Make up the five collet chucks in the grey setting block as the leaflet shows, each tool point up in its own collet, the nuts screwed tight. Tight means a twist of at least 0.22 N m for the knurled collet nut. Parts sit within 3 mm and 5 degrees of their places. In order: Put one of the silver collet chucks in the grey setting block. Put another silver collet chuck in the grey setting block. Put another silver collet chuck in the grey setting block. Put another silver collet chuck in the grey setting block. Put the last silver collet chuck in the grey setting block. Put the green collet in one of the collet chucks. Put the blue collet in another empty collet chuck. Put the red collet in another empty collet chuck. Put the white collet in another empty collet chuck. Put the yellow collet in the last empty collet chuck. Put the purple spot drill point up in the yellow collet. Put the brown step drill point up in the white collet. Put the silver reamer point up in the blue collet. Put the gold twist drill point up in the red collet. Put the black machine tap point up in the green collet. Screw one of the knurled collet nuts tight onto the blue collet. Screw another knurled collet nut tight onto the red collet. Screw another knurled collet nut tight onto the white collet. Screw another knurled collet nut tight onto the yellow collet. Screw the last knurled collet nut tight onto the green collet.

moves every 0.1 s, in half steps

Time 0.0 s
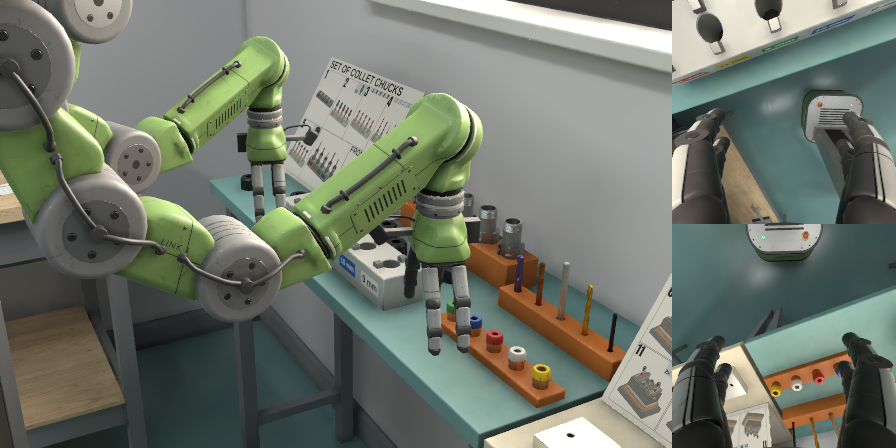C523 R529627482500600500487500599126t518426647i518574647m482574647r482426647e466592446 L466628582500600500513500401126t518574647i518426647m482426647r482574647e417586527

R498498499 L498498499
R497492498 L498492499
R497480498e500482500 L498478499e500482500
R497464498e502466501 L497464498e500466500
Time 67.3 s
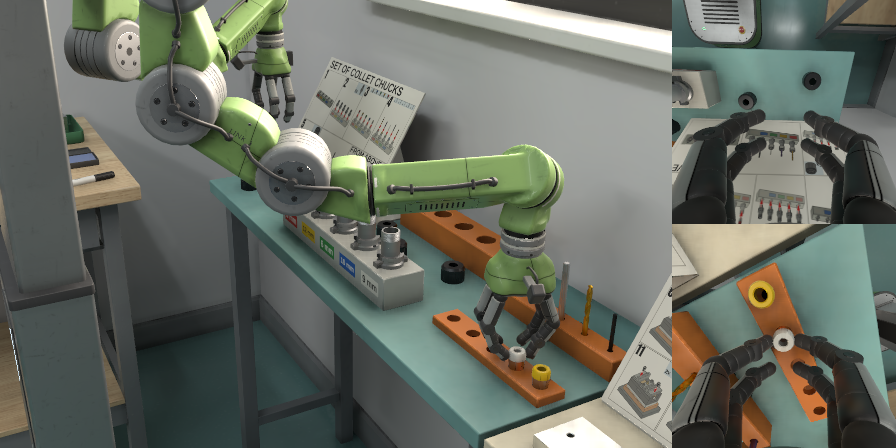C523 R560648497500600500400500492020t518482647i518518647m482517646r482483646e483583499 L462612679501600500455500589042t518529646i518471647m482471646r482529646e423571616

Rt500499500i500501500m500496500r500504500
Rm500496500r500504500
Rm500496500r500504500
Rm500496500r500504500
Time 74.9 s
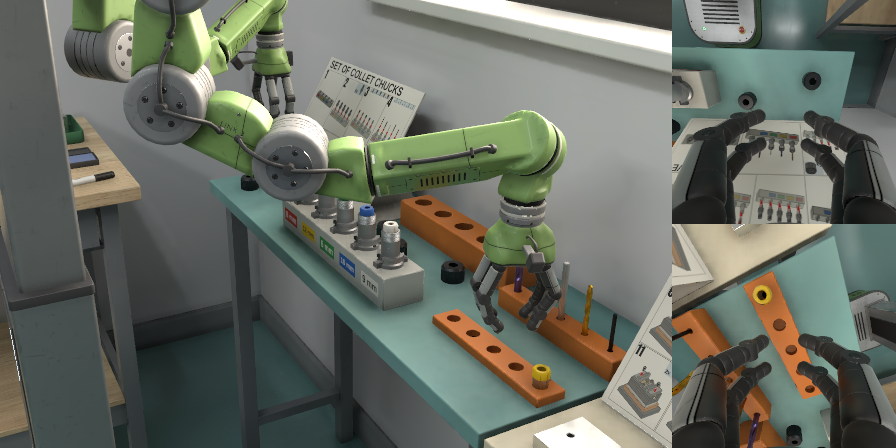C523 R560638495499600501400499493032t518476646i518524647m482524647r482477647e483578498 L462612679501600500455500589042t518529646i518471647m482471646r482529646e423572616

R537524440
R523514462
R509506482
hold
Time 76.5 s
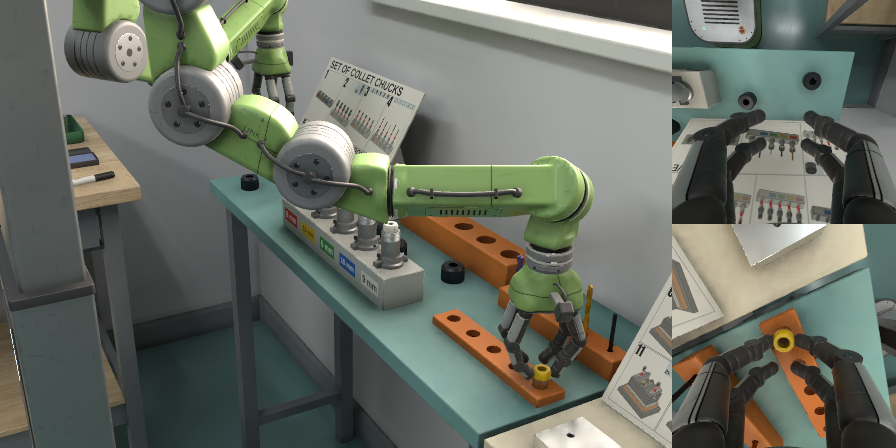C523 R566649486500600500400500493020t518482647i518518647m482514647r482486647e489579495 L462612679501600500455500589042t518529646i518471647m482471646r482529646e423572616

Rt500499500m500494500r500506500
Rm500494500r500506500
Rm500494500r500506500
Rt500503499i500497499m500496498r500504498
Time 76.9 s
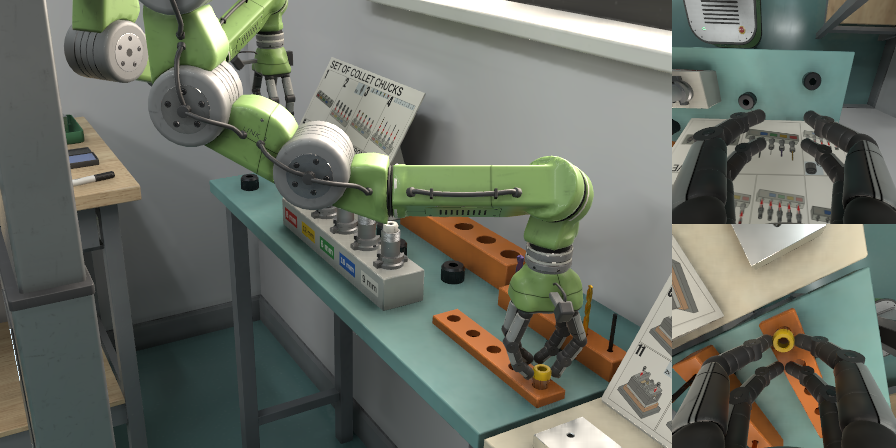C523 R566649486500600500400500493022t518481647i518519646m482508647r482493647e489579495 L462612679501600500455500589042t518529646i518471647m482471646r482529646e423572616

Rt500509498i500489497m500490495r500511495
Rt500514495i500482493m500483490r500517490
Rt500514494i500480492m500481490r500519489
Ri500480492r500519490
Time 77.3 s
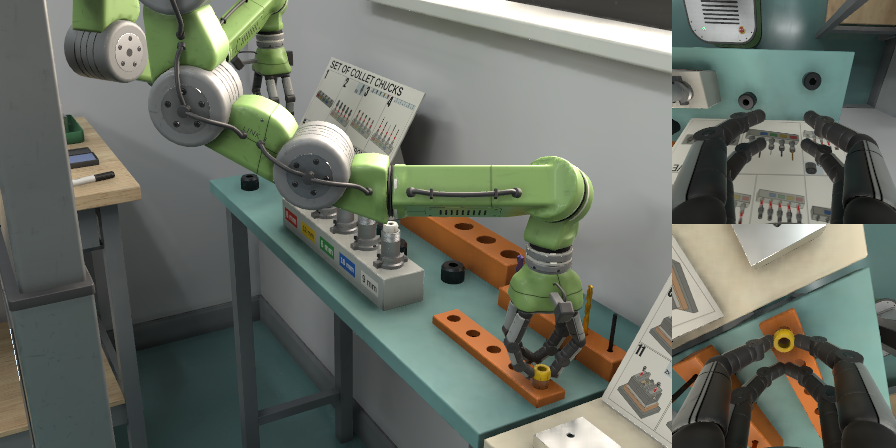C523 R566649486500600500400500493017t518484646i518517646m482506646r482495646e489579495 L462612679501600500455500589042t518529646i518471647m482471646r482529646e423572616

Rt500513495
hold
R498496499
R497480500
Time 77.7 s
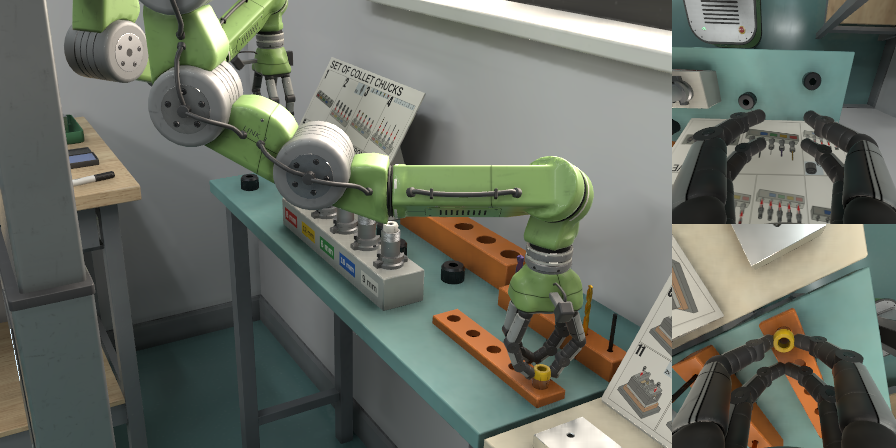C523 R566649486500600500400500493017t518484646i518517646m482506646r482495646e489579495 L462612679501600500455500589042t518529646i518471647m482471646r482529646e423572616

R496462505
R487448523
R476442550
R461452581
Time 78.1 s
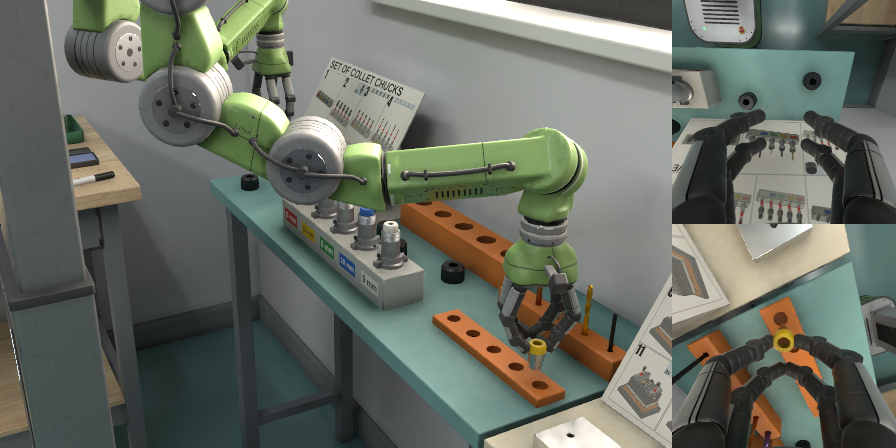C523 R564639491501600500400501493017t518483646i518517646m482506646r482495646e486578497 L462612679501600500455500589042t518529646i518471647m482471646r482529646e423572616

R451464607
R445472617
R447472619
R447474619
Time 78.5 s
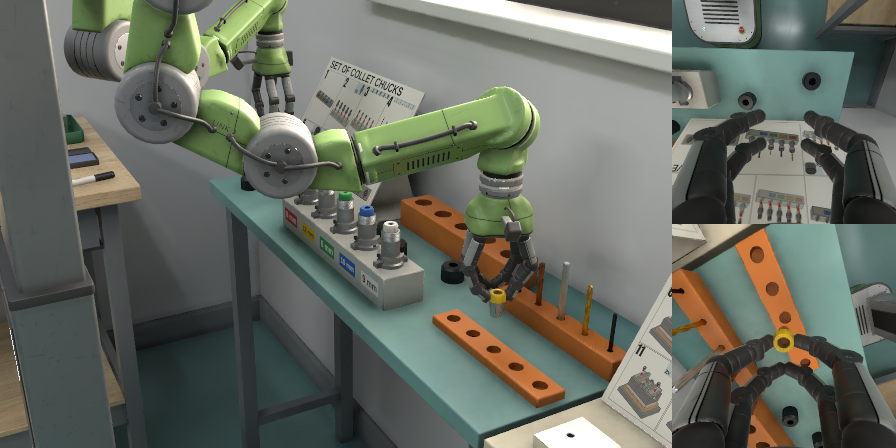C523 R553632514501600499400501493017t518483646i518517646m482506646r482495646e477578504 L462612679501600500455500589042t518529646i518471647m482471646r482529646e423572616

R447474619
R445472617
R445472617
R445472617
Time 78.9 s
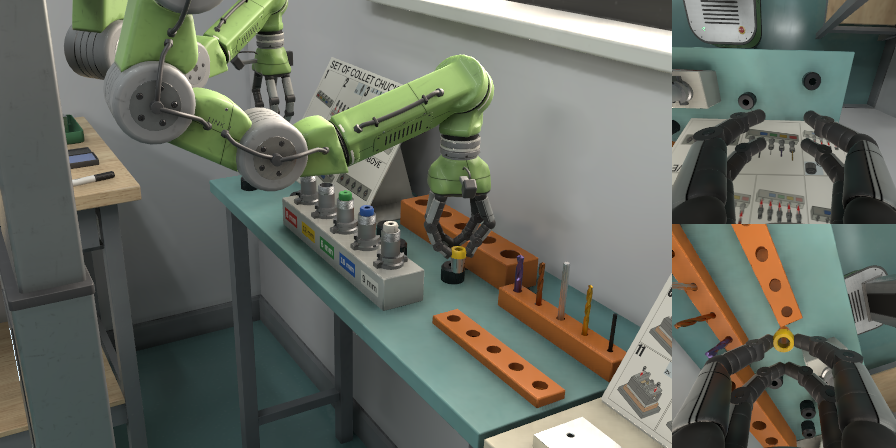C523 R542626539501600499400501493017t518483646i518517646m482506646r482495646e472578509 L462612679501600500455500589042t518529646i518471647m482471646r482529646e423572616

R446472620
R446472620e505482539
R445472617
R445470617
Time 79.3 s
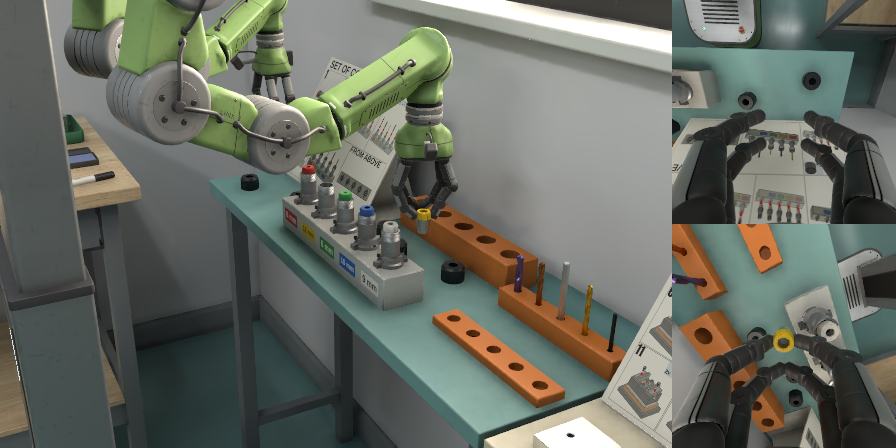C523 R531620565501600499400501493017t518483646i518517646m482506646r482495646e472575518 L462612679501600500455500589042t518529646i518471647m482471646r482529646e423571616

R445472617
R445472617
R445472617
R445472617
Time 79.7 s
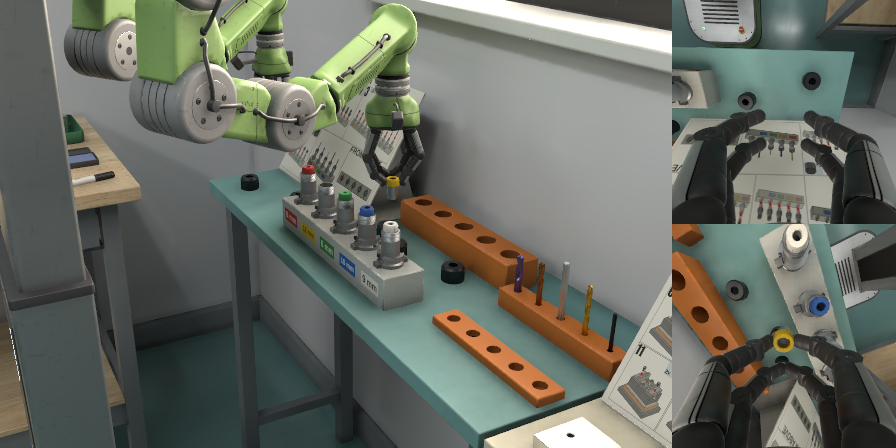C523 R520615590500600499400500493017t518483646i518517646m482506646r482495646e474571531 L462612679501600500455500589042t518529646i518471647m482471646r482529646e423571616

R442472612
R421476596
R403484574
R399502547
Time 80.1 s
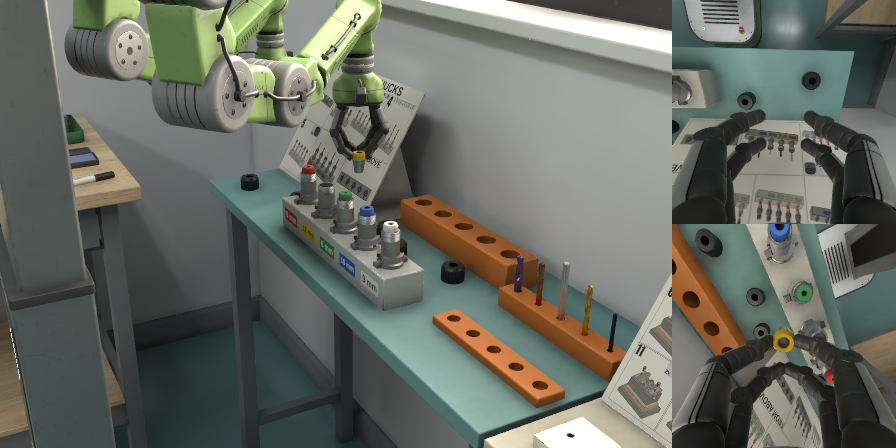C523 R504611611500600499400500493017t518483646i518517646m482506646r482495646e471567544 L462613679501600500455500589042t518529646i518471647m482471646r482529646e423571616

R409518525
R440532508
R474534500
R496522499
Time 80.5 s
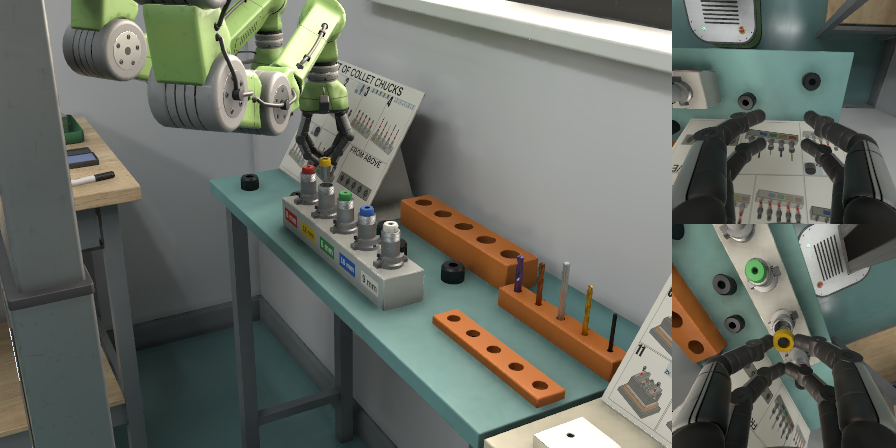C523 R491616615501600499400501493017t518483646i518517646m482506646r482495646e466571544 L462612679501600500455500589042t518529646i518471647m482471646r482529646e423571616

hold
R498500499
hold
R498500496
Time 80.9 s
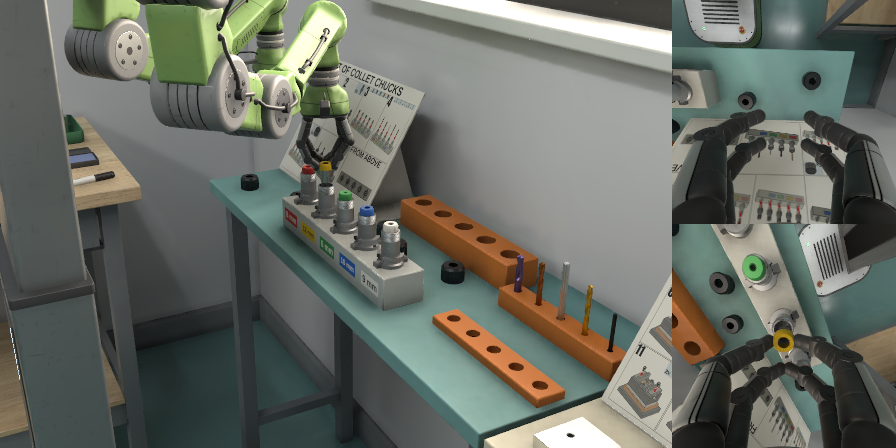C523 R491618615500600500400500493017t518483646i518517646m482506646r482495646e466572544 L462613679501600500455500589042t518529646i518471647m482471646r482529646e423571616

R498508496
R498518496
R500524497
R500524497
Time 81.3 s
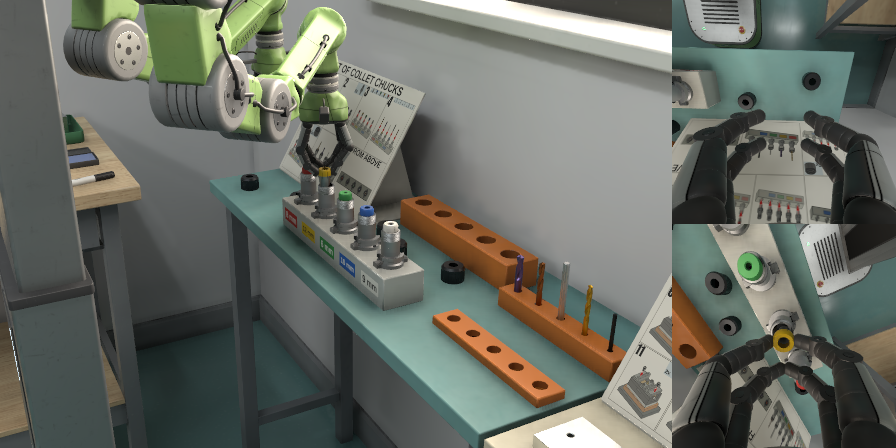C523 R491621615500600500400500493017t518483646i518517646m482506646r482495646e466574543 L462612679501600500455500589042t518529646i518471647m482471646r482529646e423571616

R500522497
R498520496
R498512496
hold
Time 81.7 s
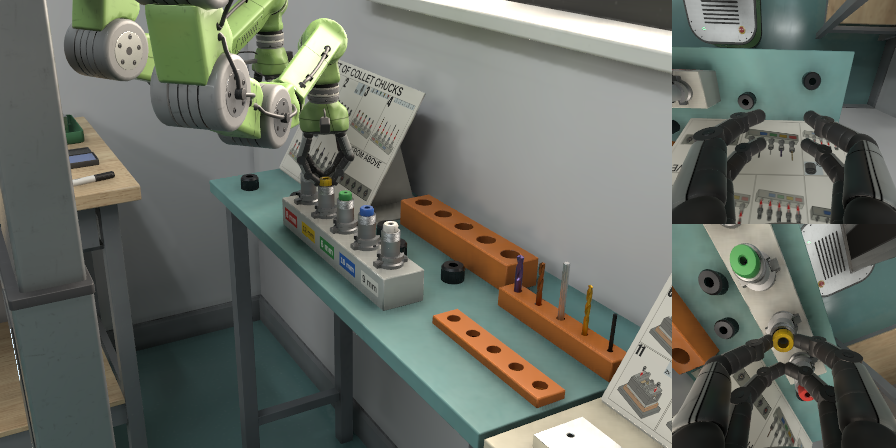C523 R491626615500600500400500493017t518483646i518516646m482506646r482495646e465576543 L462612679501600500455500589042t518529646i518471647m482471646r482529646e423571616

hold
R497496498t500507498i500490497m500491496r500509496 L500494497
Rt500501500i500500501m500499500r500501500
R500496497t500499500i500501500m500501500r500499500
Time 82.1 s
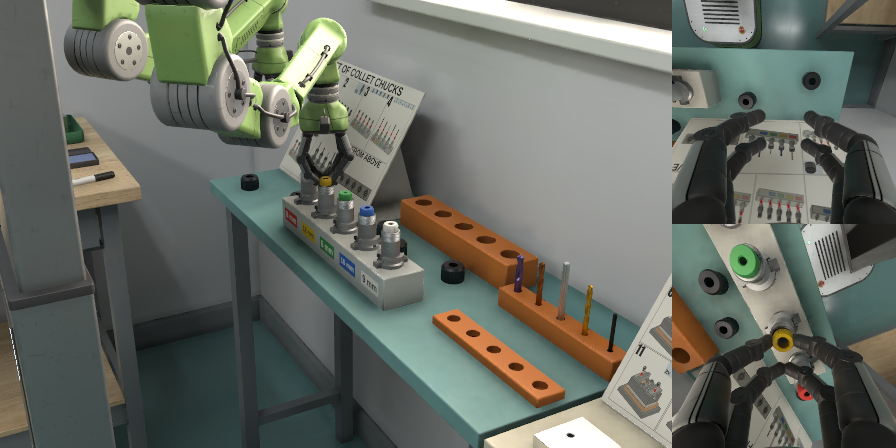C523 R491625615500600500400500493019t518482647i518517646m482506646r482494646e465576543 L462612679501600500455500589042t518529646i518471647m482471646r482529646e423571616

Rt500499500i500502500m500501500r500499500
Rt500498499i500502499m500502499r500498499
Rt500498499i500502499m500502499r500498499
Rt500492499i500508500m500513500r500487500
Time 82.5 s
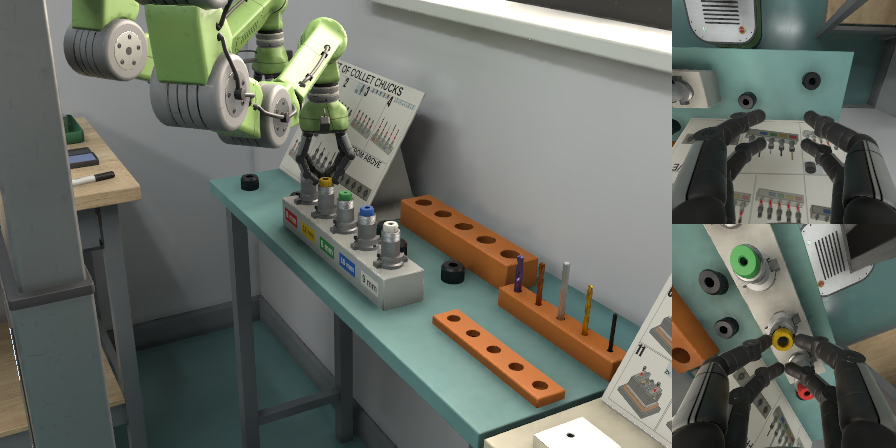C523 R491625615500600500400500493024t518480646i518519646m482509645r482492646e465575543 L462612679501600500455500589042t518529646i518471647m482471646r482529646e423571616

Rt500493500i500506501m500515501r500484501
Rt500496500i500504501
Rt500501500i500499500
R498490496t500503500i500499500
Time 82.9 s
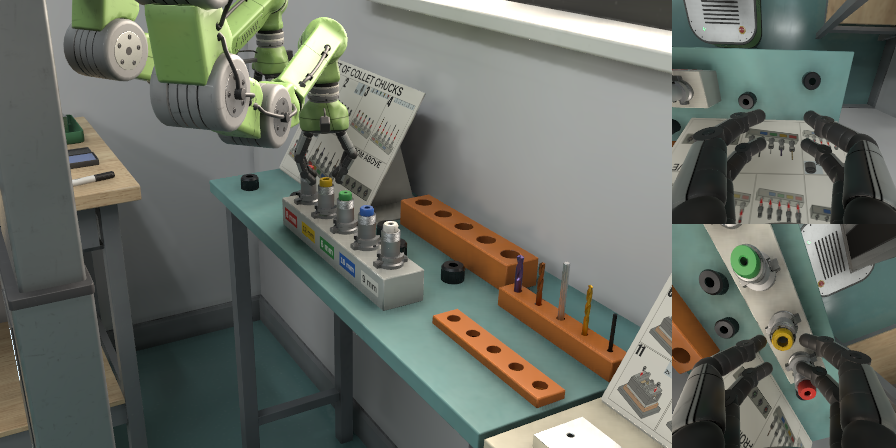C523 R491625615500600500400500493035t518474646i518525647m482523646r482477647e466575543 L462612679501600500455500589042t518529646i518471647m482471646r482529646e423571616

R497476498
R505462491m500501500
R516450482503500500500
R539458464504502501500t500504500i500495500m500496500r500505500
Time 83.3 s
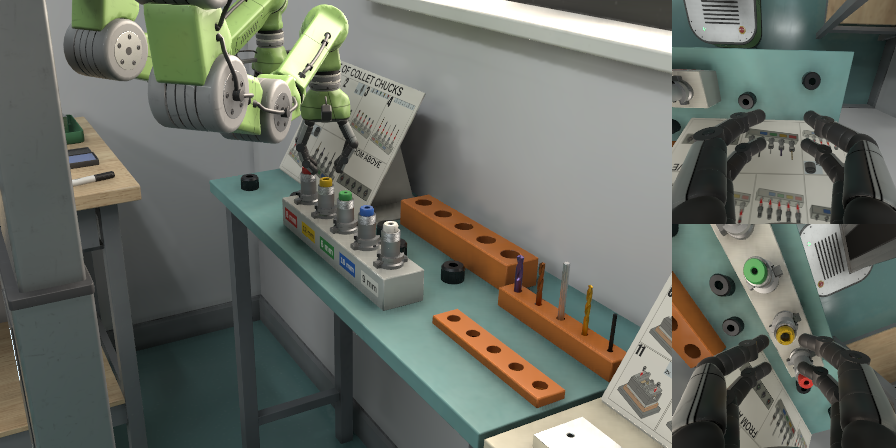C523 R492618614500600501400501493032t518476646i518524647m482524647r482476647e466573542 L462612679501600500455501589042t518529646i518471647m482471646r482529646e423571616

R564482441504504501500m500495500
R582500425507506501500t500500501i500499500m500499500r500501500
R589506417507506501500t500504499i500493498m500493498r500507498
R591508417507506501500t500502500i500499500m500499500r500501500
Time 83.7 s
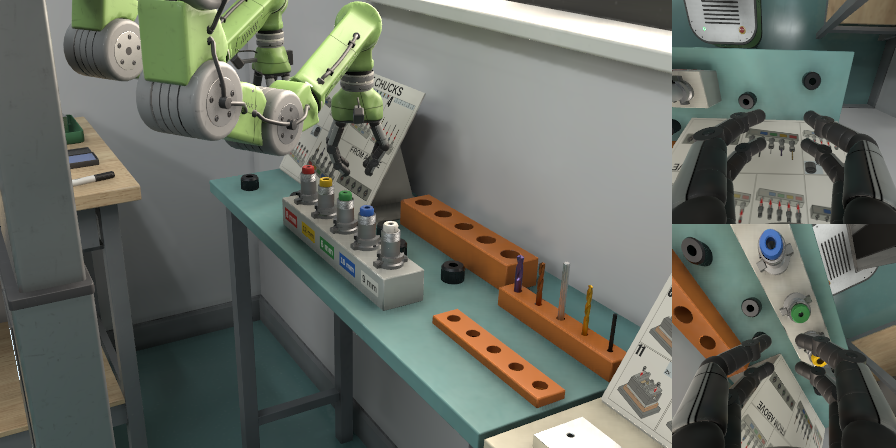C523 R509616600500600506400500497025t518479647i518520646m482520646r482481646e470575532 L462612679501600500455501589042t518529646i518471647m482471646r482529646e423571616

R591508417507506501500t500503499i500495499m500495499r500505499
R590508418507506498500t500500501i500501501m500501501r500498501
R590508418507506498500
R591508417507506498500m500502501
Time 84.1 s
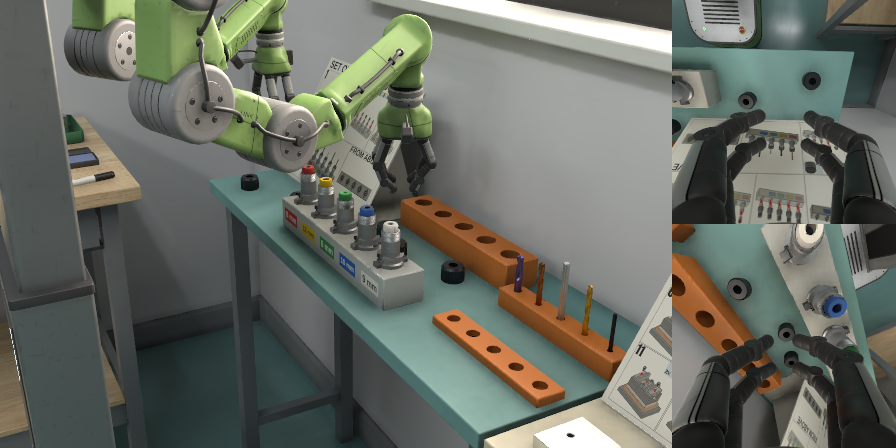C523 R526618585500599511400500501020t518482646i518517646m482517646r482483646e475578524 L462612679501600500455500589042t518529646i518471647m482471646r482529646e423571616

R591508417508506499500
R589508417508508499500i500501500
R591506417507508498500
R591506417507506498500
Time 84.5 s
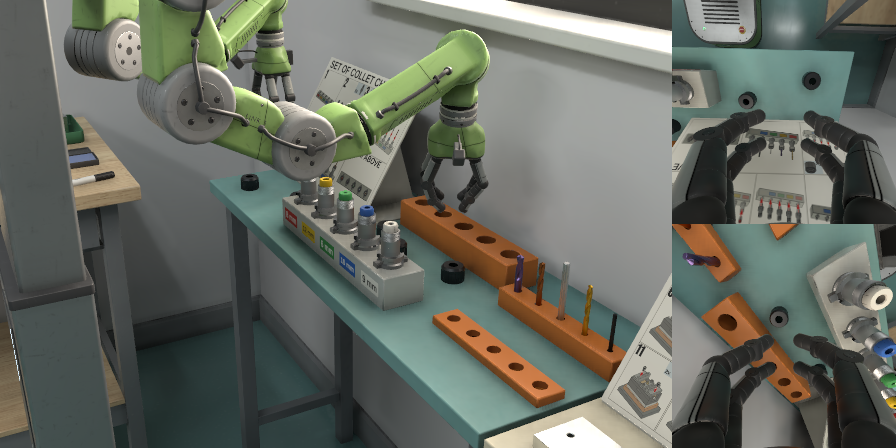C523 R548620565501598518400499506021t518481647i518519647m482519647r482481647e482578518 L462612679501600500455500589042t518529646i518471647m482471646r482529646e423571616

R590506418507506498500
R585508422507506498500
R576510430507506498500
R555514447505506497500
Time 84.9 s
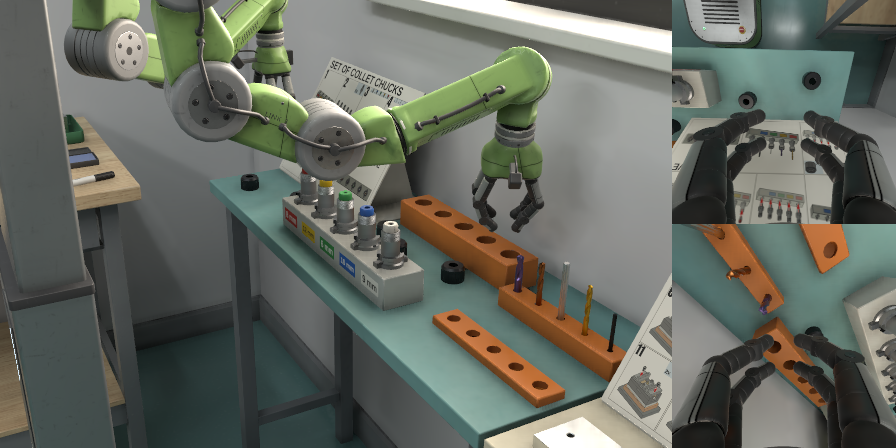C523 R567622549502597524401499510021t518481647i518519647m482519647r482481647e493576513 L462612679501600500455500589042t518529646i518471647m482471646r482529646e423571616

R529520470505504497500
R509520489
R500510497 L496498499
hold
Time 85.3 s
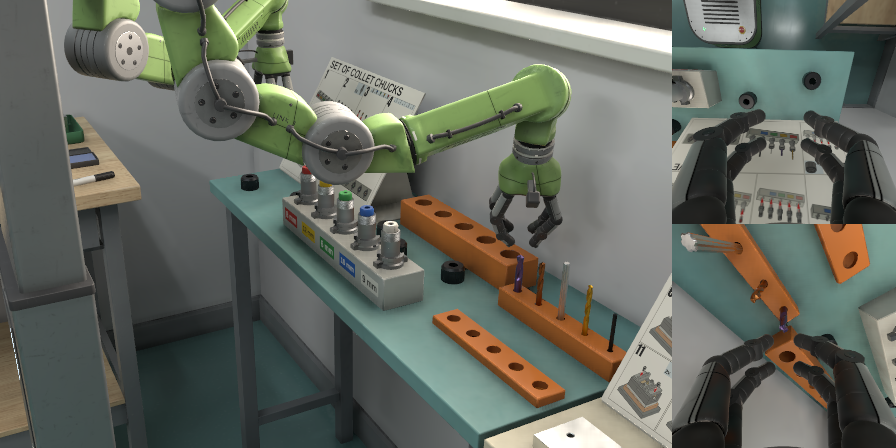C523 R571626545503597526401500512021t518481647i518519647m482519647r482481647e495576511 L462612679501600500455500589042t518529646i518471647m482471646r482529646e423571616

hold
hold
hold
hold
R498502499
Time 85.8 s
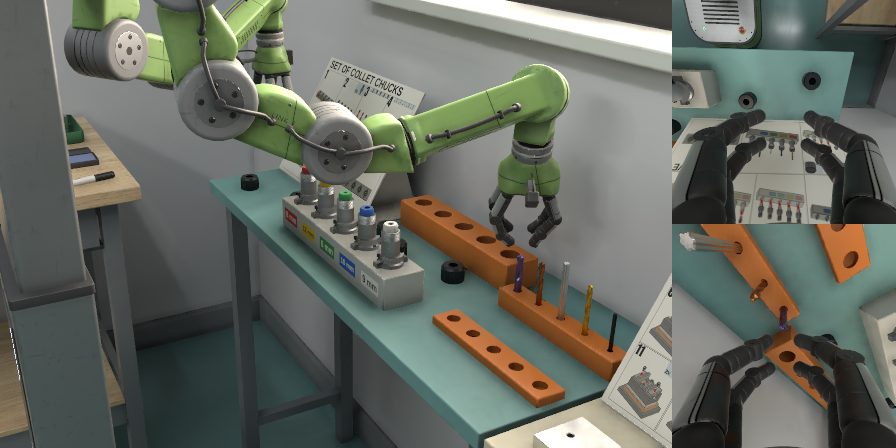C523 R571626545503597526401500512021t518481647i518519647m482519647r482481647e495577511 L462612679501600500455500589042t518529646i518471647m482471646r482529646e423571616

hold
hold
hold
R498516499e502514501 L498504499
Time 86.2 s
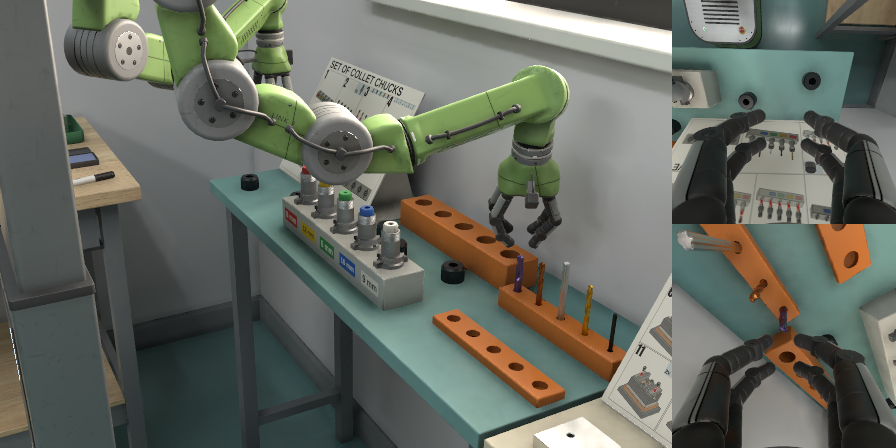C523 R571626546503597526401500512021t518481647i518519647m482519647r482481647e495577511 L462612679501600500455500589042t518529646i518471647m482471646r482529646e423571616

R498528499
R498532499
R500530500
R497532498
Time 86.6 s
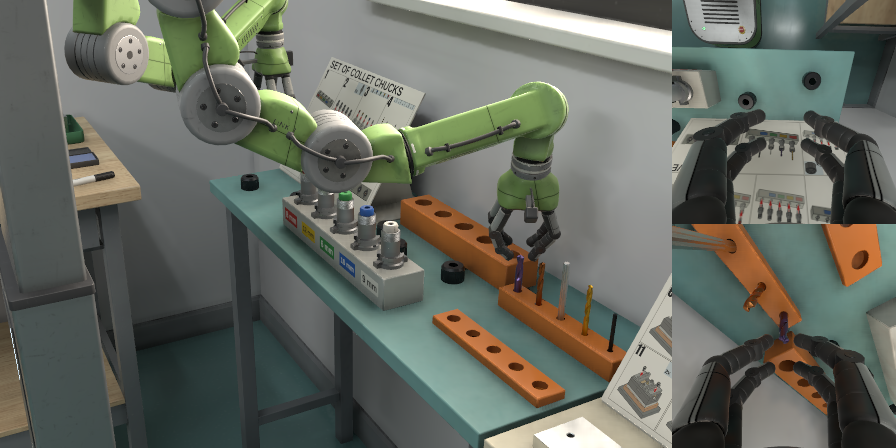C523 R571633546503597526401500512021t518481647i518519647m482519647r482481647e495580511 L462612679501600500455500589042t518529646i518471647m482471646r482529646e423572616

R497524498
R497514498
R498504499
hold
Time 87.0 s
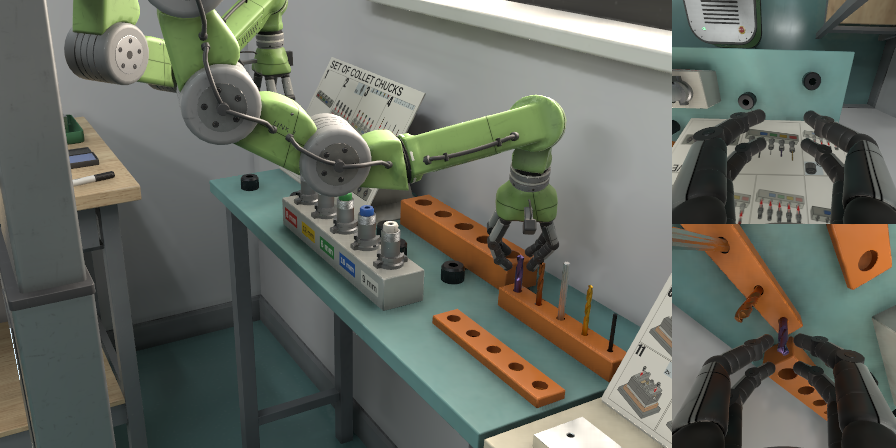C523 R571637546503597526401500512021t518481647i518519647m482519647r482481647e494581511 L462612679501600500455500589042t518529646i518471647m482471646r482529646e423572616

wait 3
R498496499
R498494499
hold
hold
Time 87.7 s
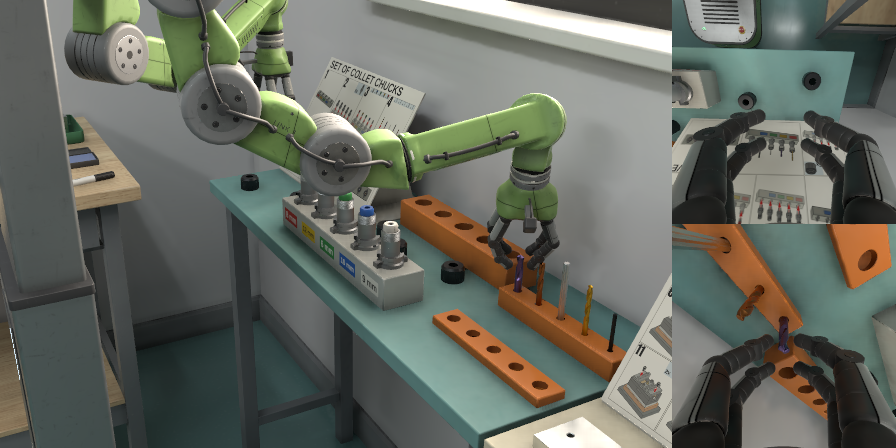C523 R571636546503597526401500512021t518481647i518519647m482519647r482481647e494581511 L462612679501600500455500589042t518529646i518471647m482471646r482529646e423572616

Rt500502500i500499500m500499500r500501500
Rt500506500i500495500m500495500r500505500
hold
Rt500506500i500495500m500495500r500505500
Rt500506500i500495500m500495500r500505500
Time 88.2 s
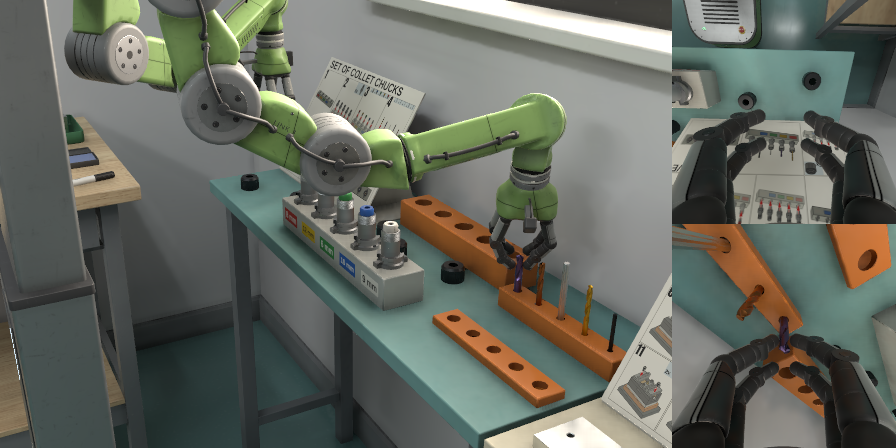C523 R571636546503597526401500512010t518488647i518514647m482514647r482486647e494581511 L462612679501600500455500589042t518529646i518471647m482471646r482529646e423572616

Rt500506500i500495500m500495500r500505500
Rt500500499i500499500m500495500r500505500
Rm500494500r500506500
Rm500494500r500506500
